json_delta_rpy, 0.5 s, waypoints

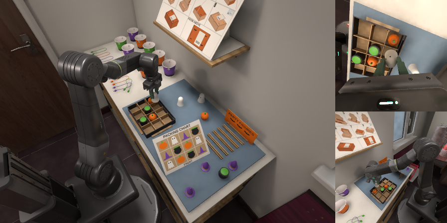R 494 234 133, 0 0 -100, 92 40 0, 32. Base. Camera 184 -447 883, 31 55 -78, 84 -54 -4

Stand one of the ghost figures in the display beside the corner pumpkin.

{"arm": {"position": {"x": -4.7, "y": -11.6, "z": -21.9}, "rotation": {"roll": 0.0, "pitch": 0.1, "yaw": 19.1}, "grip": 0.24}}
